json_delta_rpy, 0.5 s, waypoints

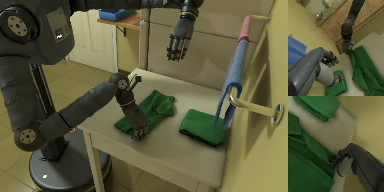R 488 -233 824, -16 7 -98, 89 -42 -17, 0, tips 16 46 122, 22 58 126, 4 56 124, -12 52 122, -28 54 109. L 597 -44 1076, -4 -8 -100, 30 95 -9, 35, tips 15 -22 124, 21 -72 126, 4 -72 125, -12 -73 122, -27 -75 110. Base. Camera 571 -769 1422, -9 79 -61, 99 14 4

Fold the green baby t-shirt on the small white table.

{"right": {"position": {"x": -1.9, "y": -1.1, "z": -0.5}, "rotation": {"roll": 0.5, "pitch": 0.1, "yaw": 0.0}, "thumb": {"thumb_x": -0.5, "thumb_y": -1.2, "thumb_z": 0.1}, "index": {"index_x": -1.0, "index_y": -4.6, "index_z": -1.5}, "middle": {"middle_x": 0.0, "middle_y": 0.4, "middle_z": 0.3}, "ring": {"ring_x": 0.0, "ring_y": 3.0, "ring_z": 0.0}, "little": {"little_x": 0.0, "little_y": 3.0, "little_z": 0.0}}, "left": {"position": {"x": 0.0, "y": -0.2, "z": -0.1}, "thumb": {"thumb_x": 0.1, "thumb_y": 0.1, "thumb_z": 0.0}, "index": {"index_x": -0.6, "index_y": 0.2, "index_z": 0.0}, "middle": {"middle_x": 0.0, "middle_y": -0.1, "middle_z": 0.0}, "ring": {"ring_x": 0.0, "ring_y": 0.6, "ring_z": 0.0}, "little": {"little_x": 0.1, "little_y": -0.2, "little_z": 0.0}}}
